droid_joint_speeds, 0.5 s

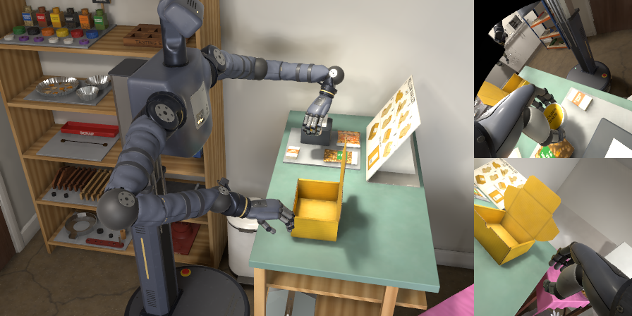R joints 49 82 -87 137 -12 -33 85, 428 -221 982, 38 17 -91, 82 38 42, 30, tips 15 24 124, 21 69 125, 4 69 125, -13 70 121, -27 71 109. L joints 33 62 -30 82 103 -104 -103, 426 410 963, 0 0 -100, 42 91 0, 53, tips 15 -11 124, 21 -78 125, 4 -80 125, -12 -73 122, -27 -75 110. Torso joints 775. Base. Camera 648 -1350 1951, -25 81 -54, 96 28 -2

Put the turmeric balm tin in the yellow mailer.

[0.00, 0.00, 0.00, 0.00, 0.00, 0.00, 0.00, 0.69, 0.000, 0.000, 0.000, 0.000, 0.000, 0.000, 0.000, 0.000, 0.000, 0.000, 0.000, 0.000, 0.000, 0.000, 0.000, -0.14, -0.07, 0.01, 0.66, -0.04, 0.54, 0.98, 0.60, 0.000, 0.000, 0.000, 0.000, 0.000, 0.000, 0.000, 0.000, 0.000, 0.000, 0.000, 0.000, 0.000, 0.000, 0.000, 0.000, 0.000, 0.000, 0.000]
